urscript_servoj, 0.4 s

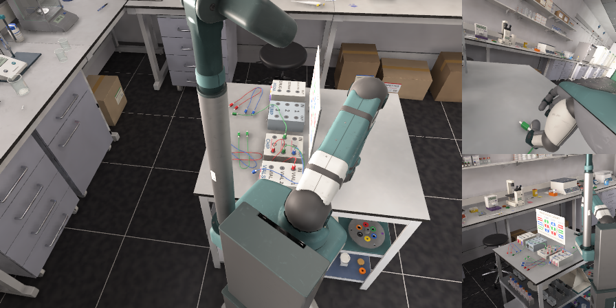R joints -6 58 125 -56 35, 552 85 88, 30 38 -88, 92 -36 15, 13, tips 17 27 106, 17 67 108, 6 43 74. Torso joints 822. Base. Camera -366 -159 1173, 46 45 -76, 66 -75 -5
servoj([-0.1071, 1.0174, 2.1837, -0.9778, 0.6119])
rq_move(221)
set_thumb([0.017, 0.027, 0.106])
set_index([0.017, 0.067, 0.108])
set_middle([0.006, 0.043, 0.074])
set_torso([0.822])
set_base([0.000, 0.000, 0.0000])

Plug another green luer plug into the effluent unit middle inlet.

servoj([-0.0737, 1.1317, 2.0544, -0.9409, 0.8613])
set_index([0.017, 0.066, 0.108])
set_base([0.000, 0.000, 0.0004])
